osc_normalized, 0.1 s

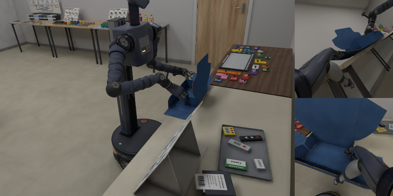R 427 -75 805, -9 57 -81, 100 2 -9, 89, tips 16 -9 124, 22 94 126, 11 95 125, -18 101 120, -28 91 108. L 365 297 729, 61 -61 -50, -35 36 -87, 96, tips 15 12 123, 21 -102 125, 4 -105 126, -13 -107 122, -28 -105 102. Base. Camera 987 -1339 1543, -48 73 -48, 85 52 -6

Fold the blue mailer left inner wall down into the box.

[0.000, 0.000, 0.000, 0.000, 0.000, 0.000, -0.80, 0.000, 0.000, 0.000, 0.000, 0.000, 0.000, 0.000, 0.000, 0.000, 0.000, 0.000, 0.000, 0.000, 0.000, 0.000, 0.002, -0.064, 0.104, -0.010, 0.007, -0.042, -1.00, 0.000, 0.000, 0.000, 0.000, 0.000, 0.000, 0.001, -0.010, -0.005, 0.000, 0.000, 0.000, 0.000, 0.000, 0.000, 0.000, 0.000, 0.000]
